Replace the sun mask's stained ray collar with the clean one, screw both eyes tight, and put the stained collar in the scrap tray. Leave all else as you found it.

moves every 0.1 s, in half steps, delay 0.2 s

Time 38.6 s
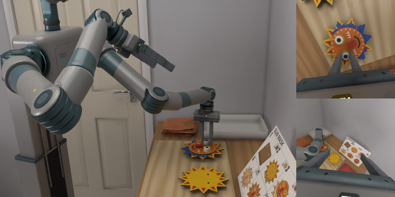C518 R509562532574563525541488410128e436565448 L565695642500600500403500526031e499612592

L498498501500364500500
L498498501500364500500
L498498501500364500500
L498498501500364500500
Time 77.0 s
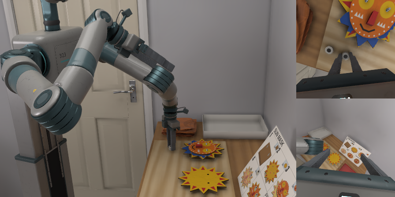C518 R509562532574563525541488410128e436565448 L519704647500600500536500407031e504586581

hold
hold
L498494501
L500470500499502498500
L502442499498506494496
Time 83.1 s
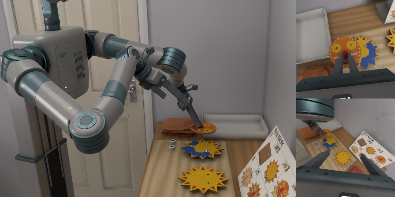C518 R520605561561572533556490418128e451589466 L559677661544589490478500403019e519571595

R524604572499488509500 L510486576
R524604572498488507500 L506490543
R524606572498488507500
R523606570498488507500
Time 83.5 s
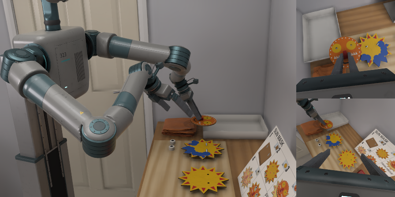C518 R525624574554576536563492422128e455599476 L562675678544589490478500403019e526572611

R525604570498488507500
R526604572498488507500
R526604572498488507500
R524604572498488507500
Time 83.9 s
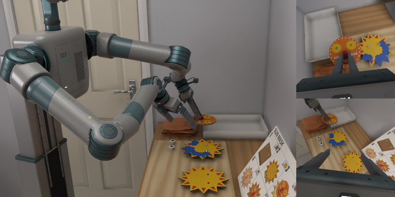C518 R530643587548579539569494428128e458608487 L562674679544589490478500403019e527572613

R526602572498488507500
R525604570498488507500
R526604567500488506500
R526608561500490506500
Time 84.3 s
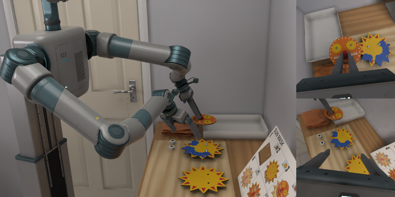C518 R535662600540582541574497433128e460614501 L562675679544589490478500403019e527572613

R527604554500492504500
R522588541499494503500
R517564528
R510536513
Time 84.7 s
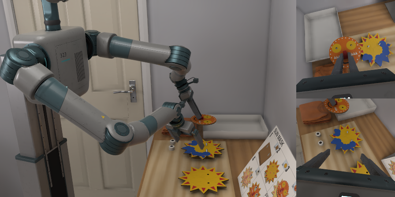C518 R540681611534584543579500438128e462619515 L562675679544589490478500403019e527572613

R501516504502500499500
hold
hold
hold
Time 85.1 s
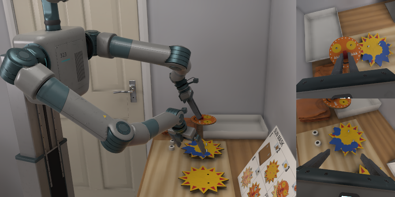C518 R542688614533584543579500439128e462621522 L562675679544589490478500403019e527572613

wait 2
R496494500
L495496498
hold
L497496497
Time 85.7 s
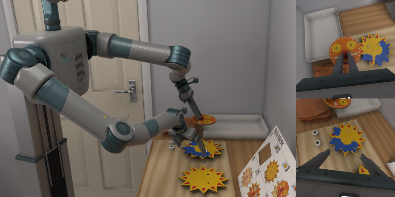C518 R542688614533584544579500439128e462621522 L562675679544589490478500403019e527572613

hold
hold
R503512507
R508528516
R513542523
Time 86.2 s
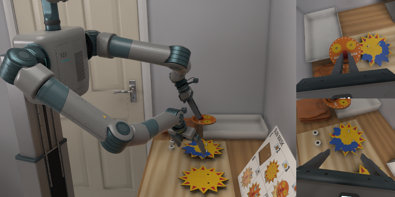C518 R542688614533584544579500439128e462621522 L562674679544589490478500403019e526572613

R516544524500502500500
R516542524
R512536521
R507522512
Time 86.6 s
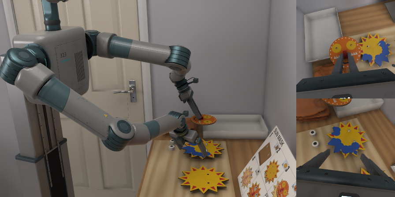C518 R545694617533584544579500439128e463622529 L562674679544589490478500403019e526572613

hold
hold
hold
hold
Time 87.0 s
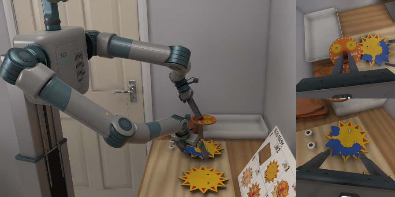C518 R547699620533584543579500439128e463622535 L562674679544589490478500403019e526572613

R497498499500500500472
hold
hold
hold
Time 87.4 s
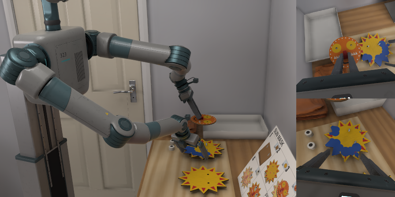C518 R547699620534584543579500439126e463622535 L562674679544589490478500403019e526572613

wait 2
R497482499
R496470500
R497458499
R497454497
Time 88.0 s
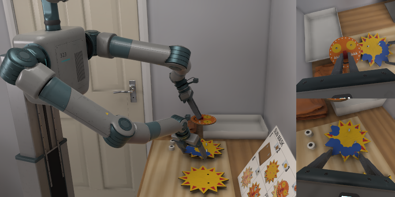C518 R547699620533584543579500439111e463622535 L562674679544589490478500403019e526572613

R492440486500502500500
R486430469500504500500
R473442435498510501500
R462466401499514503500
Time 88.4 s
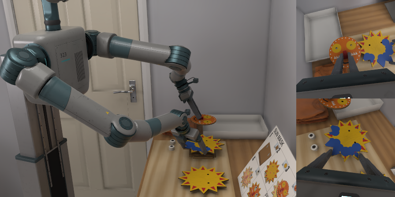C518 R547691620534584543579500438111e464620531 L562674679544589490478500403019e526572613

R452490377499518503500
R449498369499520503500
R449502368499520503500e448512387
R449500369499520503500e443508391
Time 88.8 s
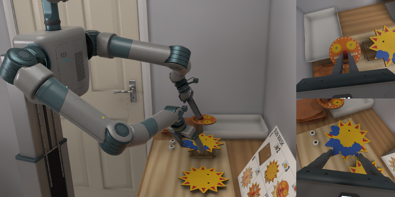C518 R541684605536584539574500432111e461621514 L562674679544589490478500403019e526572613

R449502369499520503500e438506395
R450502371500520500500e431504400
R449502369500520500500
R449500369500520500500
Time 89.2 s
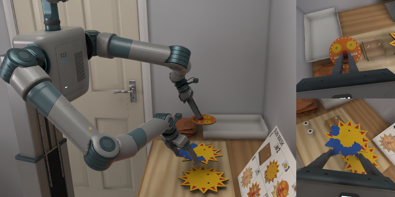C518 R533684582540585534565500424111e450623494 L562674679544589490478500403019e527572613

R449500369498520501500
R450500371498520501500
R450502371500520500500
R452500371500520500500
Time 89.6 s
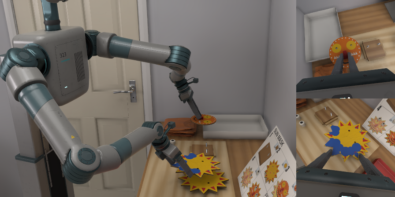C518 R524684559544585529555500416111e436623478 L562674679544589490478500403019e527572613

R449502369500520500500e415476424
R452498371499520498500e416470427
R450500371501520497500
R450500371501518497500
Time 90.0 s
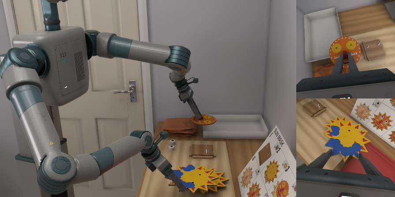C518 R516685536547585523544500410111e421621464 L562674679544589490478500403019e527572613

R450500371502520499500
R452500371499520498500
R452510375499520498500e419464456
R455520384501518497500
